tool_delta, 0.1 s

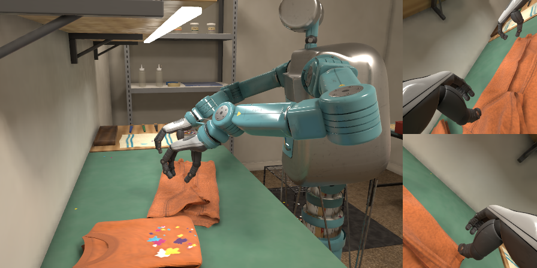R -126 355 1168, -26 96 -4, -95 -27 -14, 35, tips 15 22 124, 21 72 125, 4 72 126. L -57 322 833, -20 98 7, 91 21 -36, 30, tips 16 -25 123, 21 -70 125, 4 -70 125. Base. Camera 414, 0 24 97, 100 0 0

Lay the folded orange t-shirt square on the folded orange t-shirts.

R500495493502501492502t500499500i500500500m500500500 L509488499497502505507t499504500i500497500m500498500 B500500500
